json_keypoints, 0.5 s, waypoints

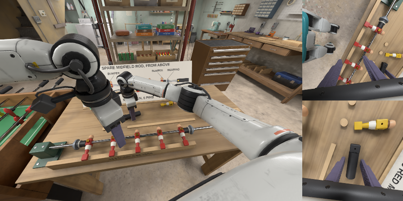R 577 -75 858, 0 0 -100, 100 1 0, 50. L 358 16 1039, 0 0 -100, 93 37 0, 70. Base. Head -22 42. Camera 148 -31 1357, 69 -28 -67, -37 -93 0
{"right": {"points": [577.8, -74.9, 977.8, 542.5, -75.7, 857.9, 612.3, -74.9, 857.7]}, "left": {"points": [357.7, 15.8, 1159.1, 399.3, 32.4, 1039.1, 316.2, -1.1, 1039.1]}, "base": [0.0, 0.0, 0.000], "head": [-0.383, 0.732]}

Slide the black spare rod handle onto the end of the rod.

{"right": {"points": [577.7, -75.2, 976.2, 562.6, -75.7, 856.3, 592.4, -75.3, 856.2]}, "head": [-0.381, 0.732]}
